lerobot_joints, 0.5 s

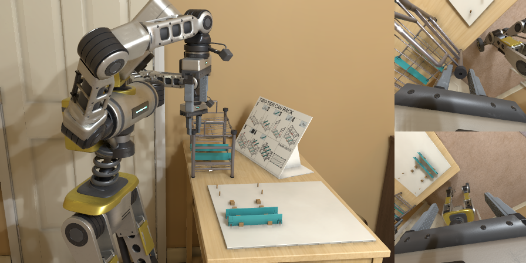R joints 147 30 -105 100 -40 98 -114, 326 -101 476, 0 0 -100, 0 -100 0, 110. L joints 89 135 -87 141 -88 91 -27, 142 437 211, 0 1 -100, -55 -84 0, 36. Torso joints 456. Base. Camera 656 -1127 742, -29 91 -31, 95 31 1
{"right_j1.pos": 146.7, "right_j2.pos": 30.3, "right_j3.pos": -105.0, "right_j4.pos": 99.7, "right_j5.pos": -40.3, "right_j6.pos": 98.0, "right_j7.pos": -113.7, "right_grip.pos": 100, "left_j1.pos": 89.0, "left_j2.pos": 135.0, "left_j3.pos": -86.9, "left_j4.pos": 141.2, "left_j5.pos": -88.0, "left_j6.pos": 91.0, "left_j7.pos": -27.1, "left_grip.pos": 33, "t1.pos": 455.9, "forward.pos": 0.0, "left.pos": 0.0, "turn_left.pos": 0.0}

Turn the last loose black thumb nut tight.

{"right_j1.pos": 146.7, "right_j2.pos": 30.3, "right_j3.pos": -105.0, "right_j4.pos": 99.6, "right_j5.pos": -40.2, "right_j6.pos": 98.1, "right_j7.pos": -113.7, "right_grip.pos": 100, "left_j1.pos": 87.9, "left_j2.pos": 134.9, "left_j3.pos": -86.3, "left_j4.pos": 140.9, "left_j5.pos": -87.4, "left_j6.pos": 90.5, "left_j7.pos": 39.4, "left_grip.pos": 33, "t1.pos": 455.2, "forward.pos": -0.1, "left.pos": 0.0, "turn_left.pos": 0.0}
